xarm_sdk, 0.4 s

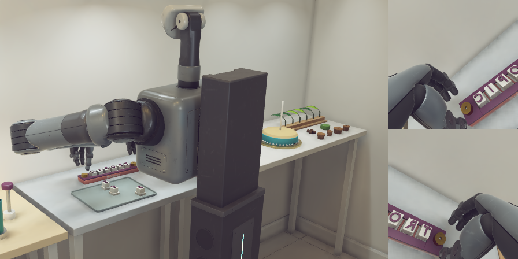R 525 -258 72, 0 0 -100, 93 -37 -1, 42, tips 17 17 123, 26 76 124, 6 76 124, -13 40 66. L 566 -32 76, 1 0 -100, -98 22 -1, 42, tips 17 -18 124, 26 -76 125, 6 -75 124, -13 -40 66. Base. Camera -837 1081 763, 60 -75 -29, -77 -63 4
right.set_servo_cartesian([524.8, -257.8, 72.0, -179.7, 0.0, 68.5])
right.set_gripper_position(375)
right.move_thumb(17.0, 17.2, 123.1)
right.move_index(26.2, 76.0, 124.2)
right.move_middle(5.6, 76.0, 124.3)
right.move_ring(-13.1, 40.0, 65.8)
left.set_servo_cartesian([566.0, -31.6, 75.5, -179.3, 0.2, -102.7])
left.set_gripper_position(369)
left.move_thumb(16.8, -17.6, 123.6)
left.move_index(26.2, -76.2, 125.0)
left.move_middle(5.6, -75.4, 124.3)
left.move_ring(-13.1, -40.3, 66.2)
base.move(0.0, 0.0, 0.0)

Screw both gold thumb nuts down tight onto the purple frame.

right.set_servo_cartesian([483.2, -302.7, 124.8, -179.7, 0.1, 68.5])
right.set_gripper_position(374)
right.move_thumb(16.9, 17.1, 123.2)
right.move_index(26.2, 76.1, 124.2)
right.move_ring(-13.3, 40.0, 66.0)
left.set_servo_cartesian([536.5, 22.4, 131.1, -179.3, 0.3, -102.7])
left.set_gripper_position(371)
left.move_thumb(16.3, -17.5, 123.1)
left.move_index(26.5, -76.5, 124.5)
left.move_middle(5.6, -76.3, 124.3)
left.move_ring(-13.2, -40.3, 66.3)
